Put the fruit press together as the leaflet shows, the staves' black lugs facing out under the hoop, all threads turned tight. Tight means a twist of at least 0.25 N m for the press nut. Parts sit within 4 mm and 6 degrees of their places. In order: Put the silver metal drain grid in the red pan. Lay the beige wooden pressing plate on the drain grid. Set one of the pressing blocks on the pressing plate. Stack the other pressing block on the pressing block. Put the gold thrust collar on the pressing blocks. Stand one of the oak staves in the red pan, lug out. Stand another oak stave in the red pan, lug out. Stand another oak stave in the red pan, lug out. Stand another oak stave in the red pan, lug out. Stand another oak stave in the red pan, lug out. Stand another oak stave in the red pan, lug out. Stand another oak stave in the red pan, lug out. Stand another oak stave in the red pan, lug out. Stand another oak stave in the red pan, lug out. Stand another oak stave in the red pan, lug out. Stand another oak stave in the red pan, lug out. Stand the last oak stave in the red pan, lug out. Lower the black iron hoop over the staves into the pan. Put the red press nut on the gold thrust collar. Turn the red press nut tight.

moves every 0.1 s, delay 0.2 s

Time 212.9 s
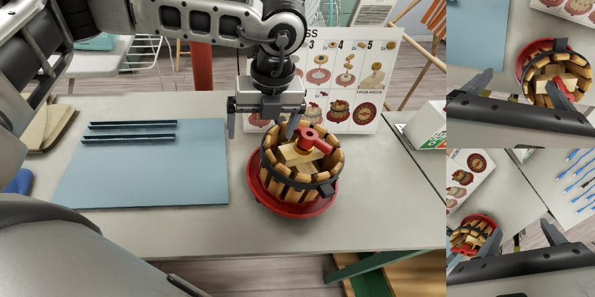C552 R618557320500600500590500456080e613509248 L524587332500600500600500505110e454526334 E526552

L529501455500486500500
L511501448501487500500
L507501472500492499500
L512500504500497499460
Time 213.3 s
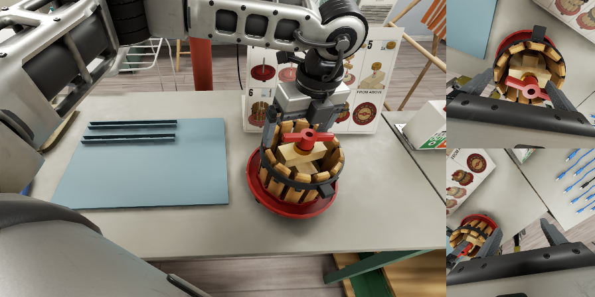C552 R618558320500600500590500456080e612509248 L538587320500600500597501526110e468526332 E526552

L513500524499500500460
L509500527500500500460
L504500518500500500484
L501500507
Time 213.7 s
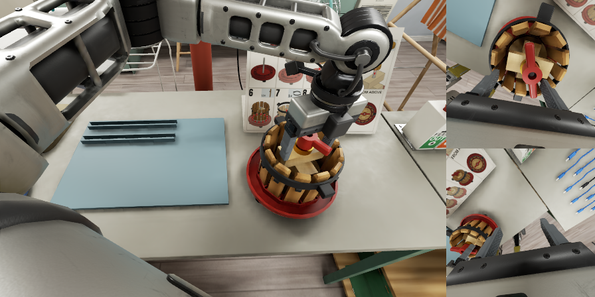C552 R618558320500600500590500456080e612509248 L543587322500600500595500531062e472526331 E526552

hold
hold
hold
L500500501500507500500
L501500501500515500500
